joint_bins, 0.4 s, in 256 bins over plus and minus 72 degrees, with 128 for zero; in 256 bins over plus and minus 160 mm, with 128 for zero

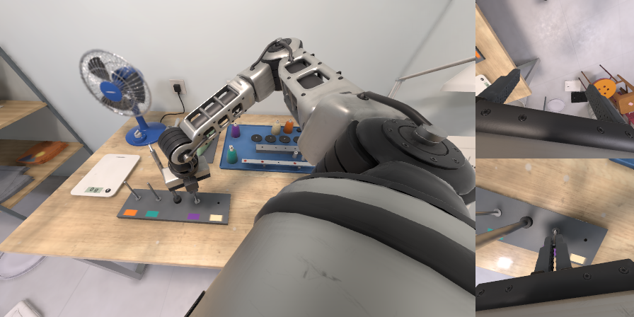R joints 98 48 -119 123 -110 70 104, 380 -196 103, 17 -8 -98, -41 -91 0, 6. L joints -18 128 29 94 126 -93 21, 399 367 396, 0 0 -100, 0 100 0, 110. Torso joints 447. Base. Head -51 45. Camera 90 -63 523, 45 -55 -71, -78 -63 0

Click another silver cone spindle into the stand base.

131 129 130 130 131 130 127 0 129 127 128 129 128 128 128 255 128 128 128 128 128 128
